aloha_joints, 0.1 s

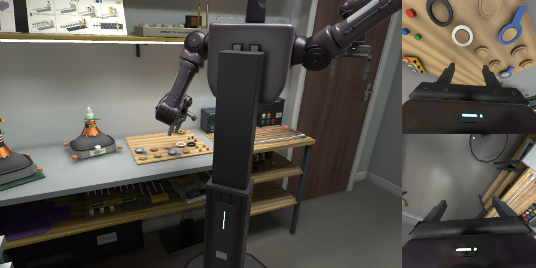R joints 27 134 -4 135 -77 47 139, 286 -362 505, 0 0 -100, 19 98 0, 110. L joints -26 15 23 109 -19 -81 89, 312 469 102, 3 36 -93, -100 9 1, 66. Torso joints 899. Base. Camera -1006 -219 661, 87 34 -36, 38 -93 3
[-0.456, 0.260, 0.408, 1.895, -0.338, -1.413, 1.561, 0.60, 0.472, 2.347, -0.078, 2.352, -1.340, 0.812, 2.423, 1.00, 0.899, 0.000, 0.000, 0.000]

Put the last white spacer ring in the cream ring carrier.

[-0.454, 0.310, 0.284, 1.858, -0.299, -1.363, 1.589, 0.60, 0.473, 2.347, -0.078, 2.353, -1.340, 0.812, 2.423, 1.00, 0.899, 0.000, 0.000, 0.000]
